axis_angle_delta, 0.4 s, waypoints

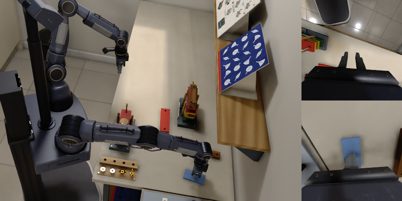R 632 -458 24, 1 0 -100, 65 76 1, 0. L 430 202 242, 0 0 -100, 26 96 0, 24. Base. Camera -122 -1137 1535, 35 59 -72, 91 -39 13

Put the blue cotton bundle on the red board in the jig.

right position: -0.5 0.3 3.0; rotation: 0.21 0.83 0.52 1.0; gripper: 4.0
left position: 0.0 0.0 0.0
base: 0.0 0.0 0.0
